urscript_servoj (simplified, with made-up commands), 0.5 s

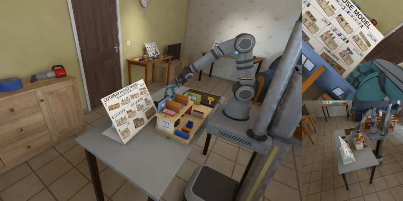R joints -18 7 -1 125 -41 17 57, 469 108 181, -1 2 -100, 100 -5 -1, 18, tips 13 24 105, 20 54 105, 5 55 105. Torso joints 575. Base. Camera 33 958 637, 51 -73 -46, -81 -58 2
servoj([-0.3179, 0.1285, -0.0130, 2.1832, -0.7159, 0.2946, 0.9983])
rq_move(197)
set_thumb([0.013, 0.024, 0.105])
set_index([0.020, 0.054, 0.105])
set_middle([0.005, 0.055, 0.105])
set_torso([0.575])
set_base([0.000, 0.000, 0.0000])

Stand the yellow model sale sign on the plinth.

servoj([-0.2304, 0.1157, -0.0156, 2.0011, -0.5406, 0.4977, 0.8718])
rq_move(180)
set_thumb([0.013, 0.021, 0.104])
set_index([0.020, 0.057, 0.105])
set_middle([0.005, 0.058, 0.105])
